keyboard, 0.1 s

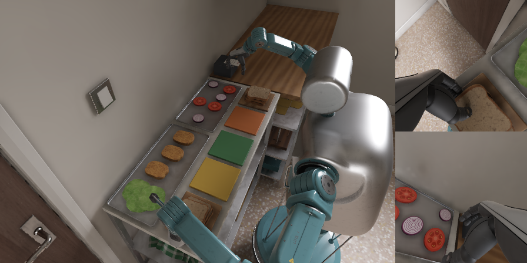R 167 719 1149, 0 100 0, -70 0 71, 78, tips 15 0 124, 21 93 126, 4 94 125. L -71 808 367, 28 70 66, 26 -72 65, 17, tips 15 -31 124, 21 -63 125, 4 -63 125. Base. Camera 864, -3 71 70, 100 4 0

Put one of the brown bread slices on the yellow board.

L> x8 thumb 0 -2 0
